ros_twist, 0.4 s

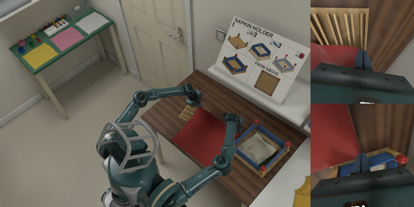R 678 -161 832, 30 0 -95, 95 0 30, 2. L 675 143 832, 30 -13 -95, 95 -1 30, 2. Base. Camera -168 -658 2369, 33 53 -78, 73 -67 -14

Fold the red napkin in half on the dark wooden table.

right_twist: {linear: {x: -0.035, y: -0.001, z: 0.024}, angular: {x: 0.00, y: 0.00, z: 0.00}}
right_gripper: {position: 0.000}
left_twist: {linear: {x: -0.036, y: -0.002, z: 0.025}, angular: {x: 0.00, y: 0.00, z: 0.01}}
left_gripper: {position: 0.005}
cmd_vel: {linear: {x: 0.000, y: 0.000}, angular: {z: 0.000}}
